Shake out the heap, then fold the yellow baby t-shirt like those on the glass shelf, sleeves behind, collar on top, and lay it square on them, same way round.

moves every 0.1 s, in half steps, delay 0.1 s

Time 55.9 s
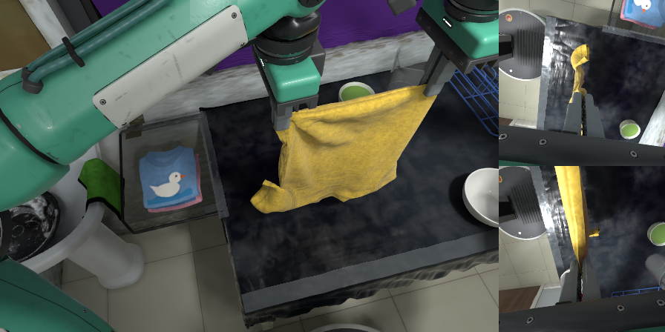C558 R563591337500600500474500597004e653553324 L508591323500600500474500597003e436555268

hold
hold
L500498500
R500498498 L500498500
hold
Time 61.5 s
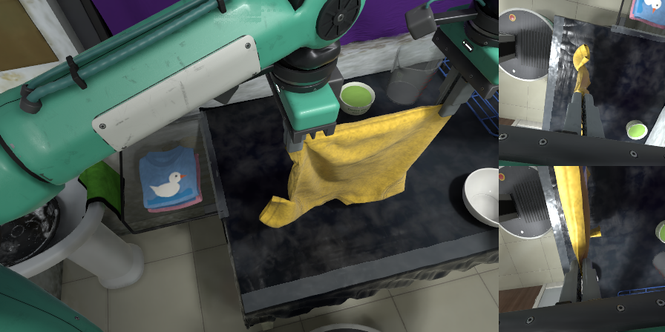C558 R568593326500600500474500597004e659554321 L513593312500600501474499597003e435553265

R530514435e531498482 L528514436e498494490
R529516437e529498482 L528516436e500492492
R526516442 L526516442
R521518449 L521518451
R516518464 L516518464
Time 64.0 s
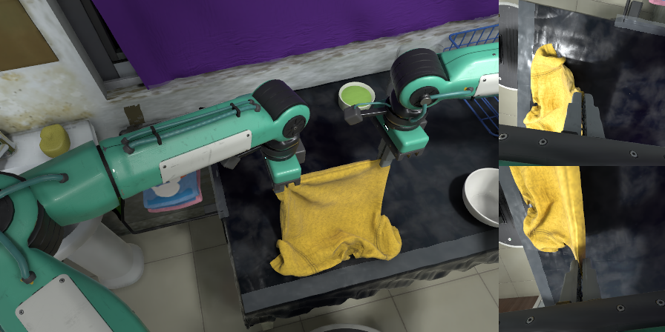C558 R562651346502600494474507596004e651579337 L507650331501600494474507596003e433580281

R480552555496500499500 L480552555496500499500e515536528
R480552557496500499500 L480550557496500499500e518538529
R480550555 L482550554496500499500e520538529
R482548554496500499500 L481550552496500499500e522536528
R481548552496500499500 L481548552
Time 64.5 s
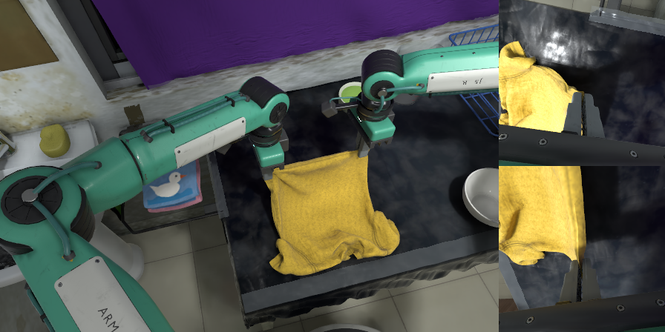C558 R557663360503599490474511596004e644586341 L502663345503599489474511596003e436587286

R483546552496500499500 L483544552498500498500
R483544550496500499500 L485542550496500499500
R484540546 L485540548496500499500
R486538543498500500500 L486538545496500499500
R487534541498500500500 L487534541
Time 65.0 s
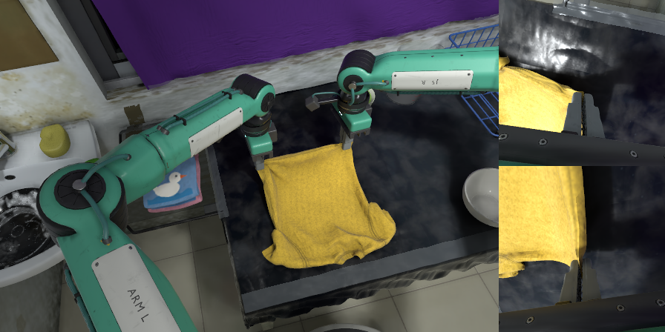C558 R552677375504599485474516595004e631598345 L497676360504599484474516595003e443599295

R489532539496500499500 L489530539498500500500e535526526
R491528536 L490528534498500500500e535524524
R490526532498500498500 L492526534498502500500e535530522
R491524530 L492526532498502498500e534530520
R491524530498502500500 L490524531498500498500
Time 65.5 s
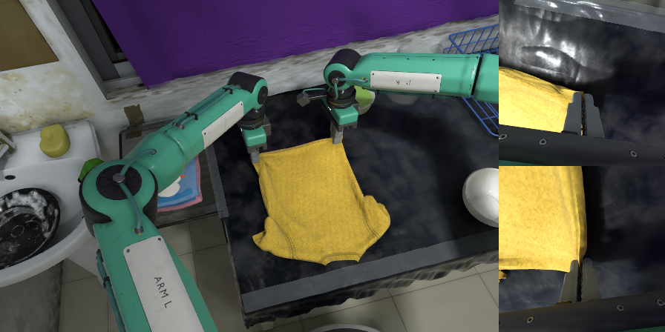C558 R549685385505598482474519595004e621605345 L495684371505598482475519595003e451605300

R491522528498502500500 L493522528
R493518526 L495518525498500500500
R494514522 L496514519
R497512515500500498500 L497510515
R499504506 L497504507
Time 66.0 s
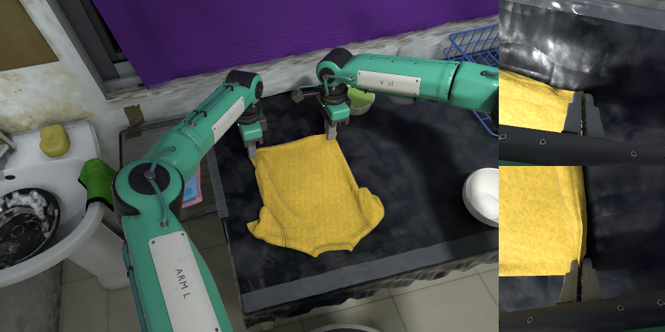C558 R547690392505598480475520595004e614610345 L493690377505598480475521595003e458611304

R500500502500500500500
hold
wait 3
R501498496
R501496496
hold
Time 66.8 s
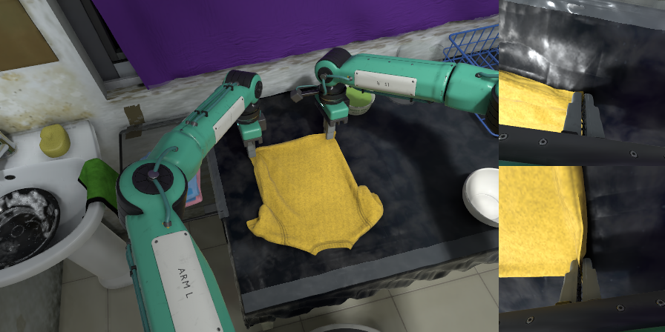C558 R547690392505598480475520595004e613611345 L493690378505598480475520595003e459611304

L500496498
hold
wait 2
R502498498500500500510 L502498498500500500510
R500498498500500500507 L502498498500500500507
hold
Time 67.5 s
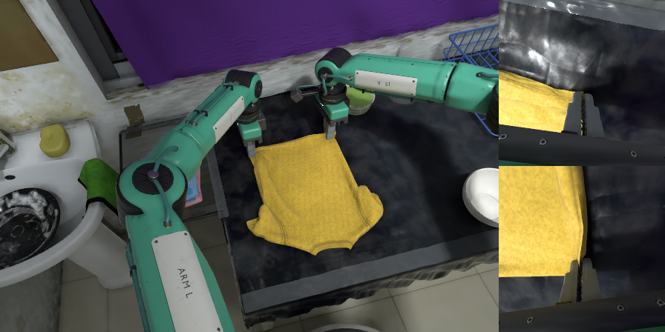C558 R547690392505598480475520595014e613611345 L493690378505598480475520595013e459611304

R500496498 L500498498
hold
hold
R502498498
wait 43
R500498498500500500510 L500496498500500500510
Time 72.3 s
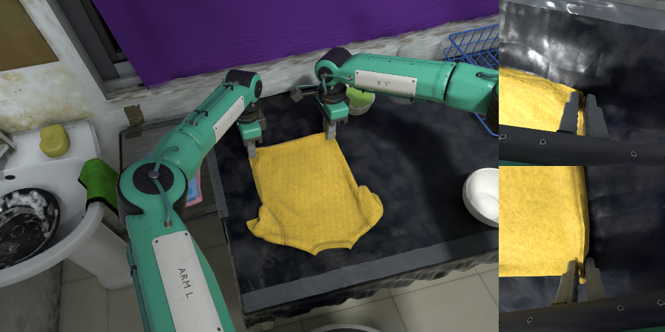C558 R547690392505598480475521595011e613611345 L493690378505598480475520595010e459611304

R500496500
R500496500500500500509 L500494500500500500510
R500494498
R502488498 L500488498
R503478495502502500500 L499478494502504500500
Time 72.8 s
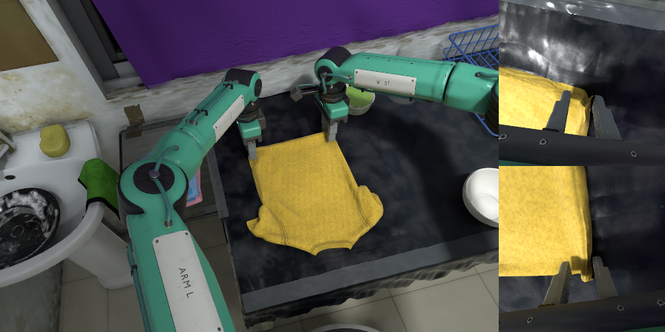C558 R547689392505598480475521595030e613610345 L493689378505598480475521595030e459611304

R505466493504508499500 L498466490504508499500
R506456491506512499500 L498458488506512499500
R508456490508514499500 L497456486506514499504
R508464488506516499500 L499464484506516499500e484472491
R512478486504516499500 L497476482506516499500e484476491
